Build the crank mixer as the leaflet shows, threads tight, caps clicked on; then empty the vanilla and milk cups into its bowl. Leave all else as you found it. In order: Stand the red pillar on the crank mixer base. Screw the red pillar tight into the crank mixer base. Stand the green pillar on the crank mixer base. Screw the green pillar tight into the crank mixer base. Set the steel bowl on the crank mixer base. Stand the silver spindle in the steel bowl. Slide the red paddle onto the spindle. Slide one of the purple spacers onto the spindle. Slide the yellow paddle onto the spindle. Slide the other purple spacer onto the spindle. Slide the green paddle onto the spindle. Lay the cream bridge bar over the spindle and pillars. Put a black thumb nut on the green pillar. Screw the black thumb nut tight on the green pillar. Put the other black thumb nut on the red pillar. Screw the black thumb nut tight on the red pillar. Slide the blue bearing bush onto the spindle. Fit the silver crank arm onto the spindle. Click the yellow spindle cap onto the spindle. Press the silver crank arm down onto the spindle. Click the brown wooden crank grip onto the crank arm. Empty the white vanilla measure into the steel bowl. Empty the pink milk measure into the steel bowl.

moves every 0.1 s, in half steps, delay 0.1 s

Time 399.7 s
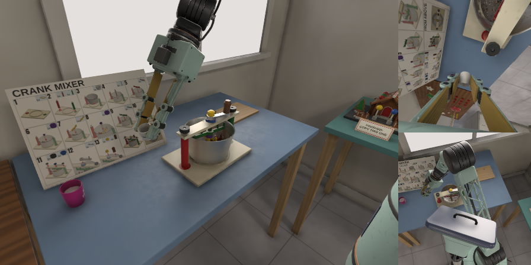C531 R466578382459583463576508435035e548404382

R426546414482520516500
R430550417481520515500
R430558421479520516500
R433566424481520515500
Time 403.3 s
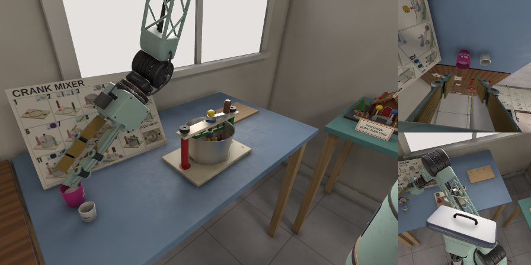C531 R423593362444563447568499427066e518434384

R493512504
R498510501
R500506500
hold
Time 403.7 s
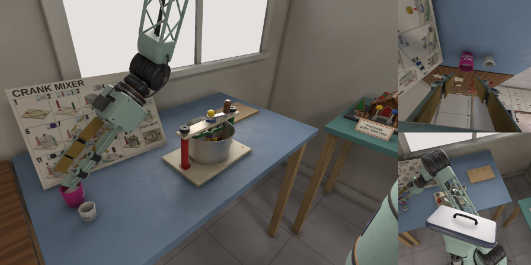C531 R423595363443563447568499426066e517436384

hold
hold
R500524500
R501552502
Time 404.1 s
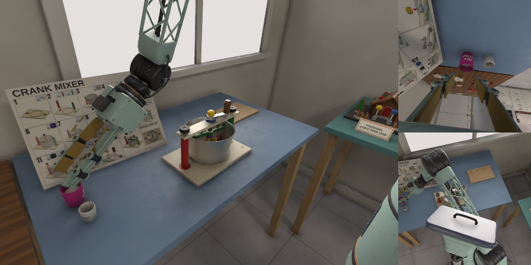C531 R423597362443563447567500426066e516437385

R499568503
R501560502501500502500
R500542500
R500526500
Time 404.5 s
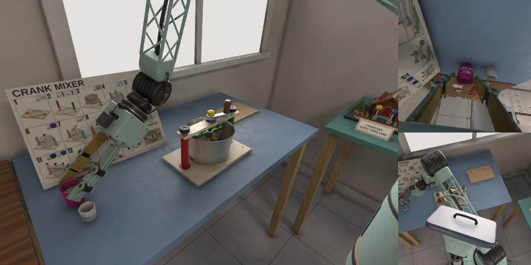C531 R423609363443563447568500426066e511445387

hold
R500502500
hold
R500500500500500500483
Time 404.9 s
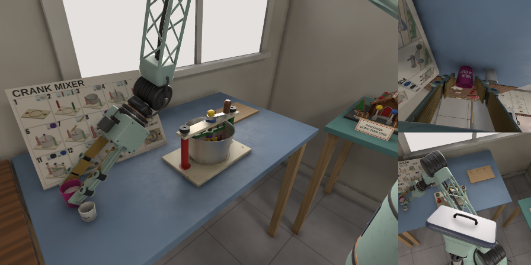C531 R423610363442563448567500426066e510448388

R500502500
hold
hold
hold
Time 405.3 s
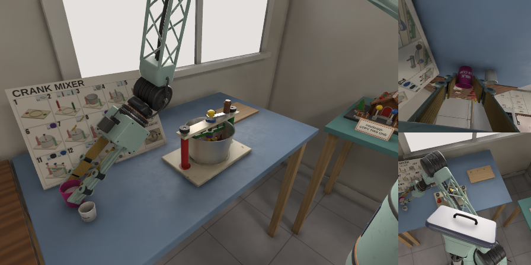C531 R422611363442562447567500426052e510448388

hold
R500500500500500500495
hold
hold
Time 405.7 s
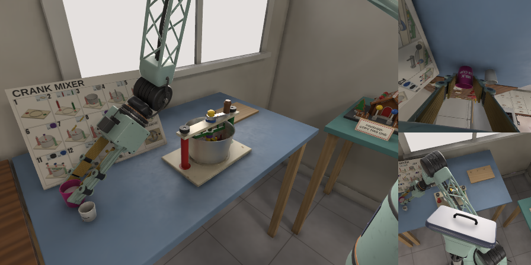C531 R422611363442562447567500426052e510448388

R500482500
R504464502
R514444510502498499500
R522436519502494499500
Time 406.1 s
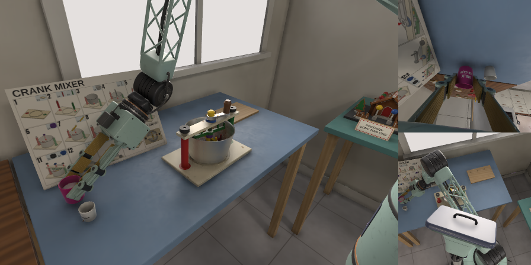C531 R423604364442563448567501426052e513442387

R537434531501490497500
R550438544502488496500
R560444552503488498500
R565452553503486498500
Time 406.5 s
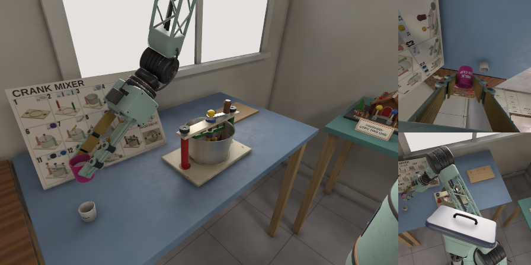C531 R432592370446565446572502430052e521433389

R567460557502486496500
R568464558502486496500
R569468560502486496500
R571470559502486496500
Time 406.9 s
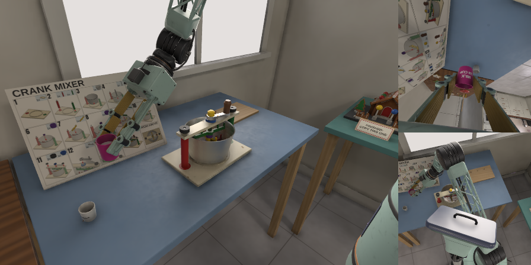C531 R446584382451567444577503437052e533425396

R572474561502484496500
R572478561504486495500
R570480562504486495500
R572480561504486495500
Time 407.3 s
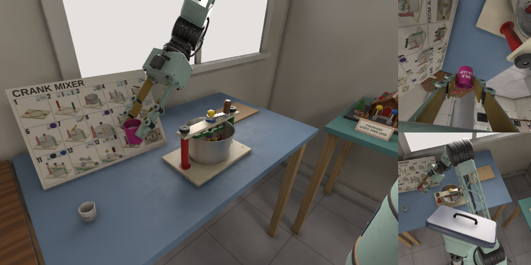C531 R463577396459569441584503445052e546419405

R573484562504486495500
R576486563502486496500
R576490563504486495500
R573492562504486495500
